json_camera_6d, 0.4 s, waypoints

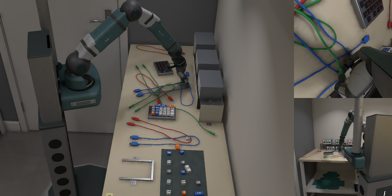R 225 -69 2031, 47 88 11, -2 -12 99, 0, tips 18 34 106, 19 54 108, 6 46 63. Base. Camera 1184, 0 -80 -60
{"arm": {"position": [0.225, -0.069, 2.031], "rotation": [-0.883, 0.468, 0.032, -0.025, -0.116, 0.993], "gripper": 0.000, "thumb": [0.018, 0.034, 0.106], "index": [0.019, 0.054, 0.108], "middle": [0.006, 0.046, 0.063]}, "base": [0.000, 0.000, 0.000]}

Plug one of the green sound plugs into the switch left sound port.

{"arm": {"position": [0.232, -0.070, 2.030], "rotation": [-0.877, 0.477, 0.053, -0.008, -0.125, 0.992], "gripper": 0.000, "thumb": [0.019, 0.046, 0.100], "index": [0.022, 0.039, 0.098], "middle": [0.006, 0.046, 0.063]}, "base": [0.000, 0.000, 0.000]}
